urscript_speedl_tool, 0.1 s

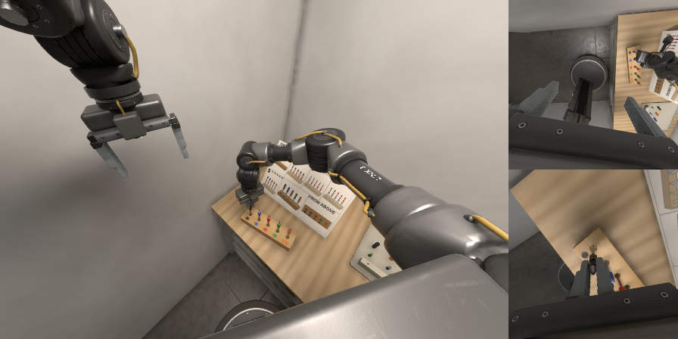R -18 664 416, 0 100 1, 87 0 49, 11. L -208 244 259, 4 100 -8, 88 0 48, 110. Base. Camera 786, 0 72 69, 100 0 0

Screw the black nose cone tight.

speedl(in_tool([0.000, 0.000, 0.000, 0.00, 0.00, -0.03]), a=5) # right
rq_move(237) # right
speedl(in_tool([0.000, 0.000, 0.000, 0.00, 0.00, 0.00]), a=5) # left
rq_move(0) # left
set_base([0.000, 0.000, 0.00])
